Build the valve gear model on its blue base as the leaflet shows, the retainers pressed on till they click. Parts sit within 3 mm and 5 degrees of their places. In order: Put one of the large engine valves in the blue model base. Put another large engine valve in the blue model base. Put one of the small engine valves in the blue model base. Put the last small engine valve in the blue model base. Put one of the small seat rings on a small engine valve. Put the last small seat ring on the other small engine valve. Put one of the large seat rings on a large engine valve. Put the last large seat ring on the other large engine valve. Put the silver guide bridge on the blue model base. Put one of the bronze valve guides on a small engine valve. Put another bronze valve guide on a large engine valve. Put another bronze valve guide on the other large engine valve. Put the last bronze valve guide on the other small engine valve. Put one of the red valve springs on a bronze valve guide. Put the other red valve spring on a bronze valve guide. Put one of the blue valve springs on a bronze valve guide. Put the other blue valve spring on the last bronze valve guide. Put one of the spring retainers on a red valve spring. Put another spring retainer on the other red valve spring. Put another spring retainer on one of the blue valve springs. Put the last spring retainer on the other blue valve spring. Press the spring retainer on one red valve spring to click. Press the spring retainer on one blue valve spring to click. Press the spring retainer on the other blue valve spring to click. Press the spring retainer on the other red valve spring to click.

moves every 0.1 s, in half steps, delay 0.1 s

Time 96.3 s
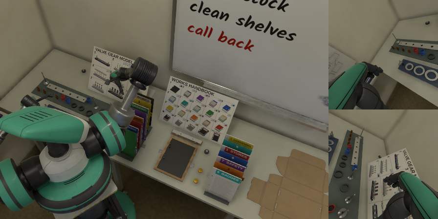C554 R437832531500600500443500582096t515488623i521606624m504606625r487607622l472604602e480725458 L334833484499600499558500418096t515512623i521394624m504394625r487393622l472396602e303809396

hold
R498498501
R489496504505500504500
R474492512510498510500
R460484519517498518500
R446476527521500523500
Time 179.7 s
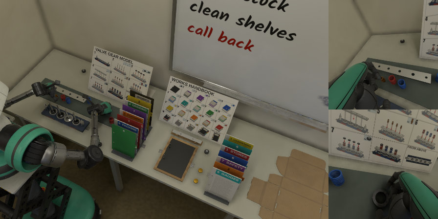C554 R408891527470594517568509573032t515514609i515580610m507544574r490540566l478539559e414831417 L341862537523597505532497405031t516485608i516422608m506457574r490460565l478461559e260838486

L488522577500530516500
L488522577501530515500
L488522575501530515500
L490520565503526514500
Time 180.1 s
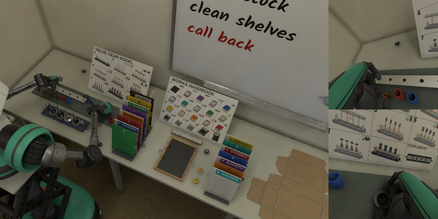C554 R408892529469593520571509570032t515514609i515580610m507544574r490540566l478539559e413832417 L338868556509600500508499400031t516485608i516422608m506457574r490460565l478461559e259832494

L490516553504520511500
L493512538502514508500
L496508523503510505500
L500502509
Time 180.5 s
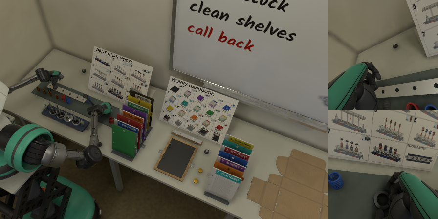C554 R408892529469593520571509570032t515514609i515580610m507544574r490540566l478539559e413832417 L335871568500600500492500400031t516485608i516422608m506457574r490460565l478461559e261829498

L499500503
hold
hold
R501506502
R501512502502500499500
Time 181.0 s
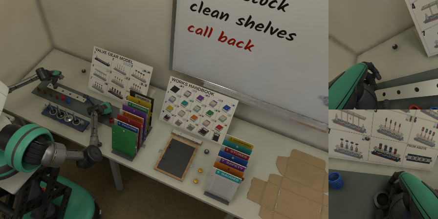C554 R408892529469593520571509570032t515514609i515580610m507544574r490540566l478539559e413832417 L335872569499600501490501401031t516485608i516422608m506457574r490460565l478461559e261828498

R501516502
R500516500
R500512500
hold
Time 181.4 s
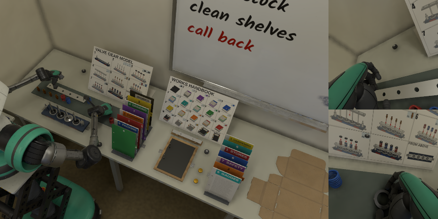C554 R408896529469593520571508570032t515514609i515580610m507544574r490540566l478539559e412833418 L335872569499600501490501401031t516485608i516422608m506457574r490460565l478461559e261828498

Ri500501500
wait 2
R499508498498500501500t501505498i501495499
R498512496
R497512495
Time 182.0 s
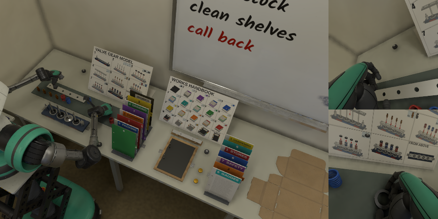C554 R408896529469593521571508570031t516515608i516579608m507544574r490540566l478539559e412833418 L335872569499600501490501401031t516485608i516422608m506457574r490460565l478461559e261828498

R498510496t500503499i500495500
R498510496496502502500t500501499i500499500
Rt500503499i500497500m500500499r500501499l500500499
Rt500504499i500496499m500500497r500500497l501500497
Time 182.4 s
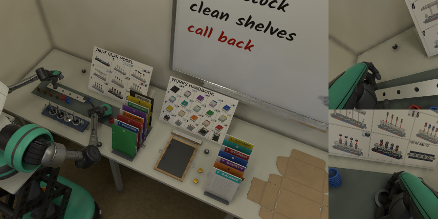C554 R408897529469593521571508570025t516519607i517574607m507544574r490540566l478539559e411833418 L335872569499600501490501401031t516485608i516422608m506457574r490460565l478461559e261828498

Ri500496500
R498508496498500501500m500500497r500500497
Ri500496500m500500497r500500497l501501498
Rt500504500m500500497l501500498
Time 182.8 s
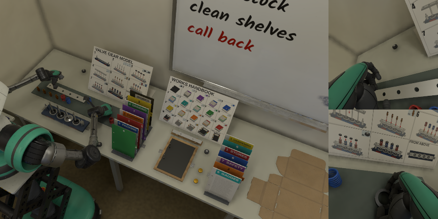C554 R408897529469593521571508570024t516520606i517574606m507544571r490540563l479539557e411833418 L335872569499600501490501401031t516485608i516422608m506457574r490460565l478461559e261828498

Rm500500497r500500497l500500498 Lt501502503i500497505m500500504r500500502
Rm500500497r500500497l500500498 Lt503508512i501488514m499497520r500502511l501502505
R500508496 Lt500517515i502477515m498477542r498488541l501499526
Rt501504499m500500497r500501498l500501498 Lt497523511i504476509m498445545r496461554l497476546
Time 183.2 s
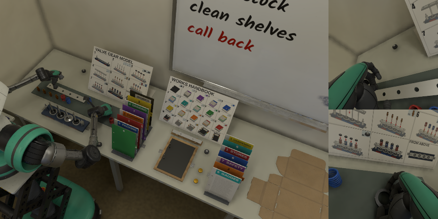C554 R408897529469593521571508570024t516520607i517574606m507544567r490540559l479540554e411833418 L335872569499600501490501401035t517488612i516417614m506457580r491461569l479462560e261828498

Lt499518505i505487503m499447530r496435542l492440539
Lt501510501m500463510r499450518l492438518
Rm500501498r499501499l500501499 Lt500503500i502500500m500481500r501473501l496462499
Lt499501500r501487498l500487495
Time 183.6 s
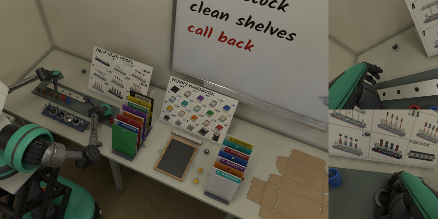C554 R408897529469593521571508570024t516520606i517574606m507544564r491541558l479540552e411833418 L335872569499600501490501401096t516511623i521394624m504403626r487406624l472412609e261828498

R498506496 Lt499498501i500502501m500503500r500498498l501507503
R494496494498502501500r500501499l500501499 L503504501500504500500t499492501i500506500m500512500r500507499l501505502
R486482492498504501500 L504508500500508500500t500489501i500510500m500512500r500511500l500506503
R471460488500510500500t500503500r500502499 L508516498498514501500t500487501i500511500m500511500r500512500l500505502
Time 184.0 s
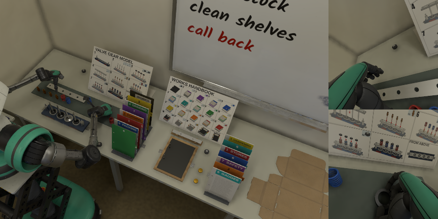C554 R407897529469593520571508570024t517520606i516574607m507545563r490542557l478542551e411833418 L335872569499600501489501401095t515510624i521399626m504401625r488400622l472405607e261828498

R453440485500518500500t499501500i500498500m500500501r500501501l501499501e498506488 L511522499498522501500t500491500i500511500m500511500r500511500l500506501
R437428480500524500500m500500503r500500502l501499502 L513532500500528500500i500510500m500505500r500504500l500505501
R426426477499526498500t500502499i500498500m500499504r500499503 L513540500502530499500t500498498i500504500m500505500r500505500l500503500
R421426477499528498500i500497499 L512542498499526498500t500497500i500499500m500501500
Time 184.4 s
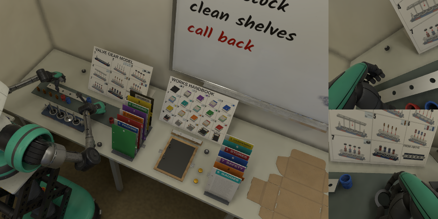C554 R398885526472593524579508561024t516520607i516574607m507545564r490543557l479541552e411835415 L338877569498600500474500403067t515496625i521414626m504414625r488414622l473414609e261828498

R421424477500528500500t501503499m500500501 L509538500499522498500i500502500m500504500r500503500
R420426475500528500500i501496499m500501499r500500499 L507532501500516500500t500498500i500502500m500502500
R420426475499528498500t500504499m500501498r500501498l500500499e457508537 L504524500500508500500t500497500m500501500
R420426475499528498500m500500497e451504547 L504512498
